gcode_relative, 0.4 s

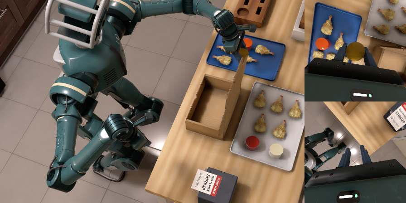R 376 -298 208, 19 32 -93, 86 -51 -1, 30. L 589 212 115, 41 1 -91, 1 -100 -1, 49. Base. Camera 781 -859 1563, -27 45 -85, 93 36 -11

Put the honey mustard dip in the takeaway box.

T2 G91 G1 X-32.5 Y-77.2 Z17.3 A0.2 B0.1 C-0.5 S45.2
